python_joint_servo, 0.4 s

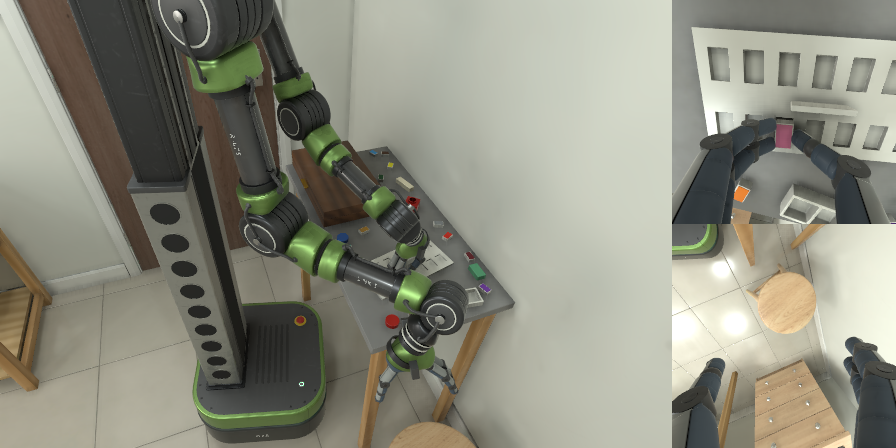R joints 31 3 86 -22 -108 -31, 399 -466 887, 20 -16 -97, 98 2 20, 126, tips 0 -75 146, 12 74 147, -12 74 147. L joints -48 21 49 -40 -65 -91, 457 -113 826, -5 -2 -100, 90 43 -5, 14, tips 0 16 145, 12 -16 147, -12 -15 147. Torso joints 795. Base. Camera 192 -831 1700, 7 73 -68, 100 -8 2
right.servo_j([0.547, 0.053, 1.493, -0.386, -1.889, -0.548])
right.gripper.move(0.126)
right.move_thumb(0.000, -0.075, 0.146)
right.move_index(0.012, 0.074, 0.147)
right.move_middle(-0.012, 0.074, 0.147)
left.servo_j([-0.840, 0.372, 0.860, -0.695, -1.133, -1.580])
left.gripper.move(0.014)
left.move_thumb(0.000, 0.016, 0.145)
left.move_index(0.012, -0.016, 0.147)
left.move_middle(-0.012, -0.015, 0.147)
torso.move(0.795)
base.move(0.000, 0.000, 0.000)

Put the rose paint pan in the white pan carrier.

right.servo_j([0.547, 0.054, 1.492, -0.386, -1.889, -0.548])
left.servo_j([-0.840, 0.374, 0.856, -0.695, -1.131, -1.578])
left.gripper.move(0.015)
left.move_thumb(0.000, 0.017, 0.145)
left.move_index(0.012, -0.017, 0.147)
left.move_middle(-0.012, -0.016, 0.147)
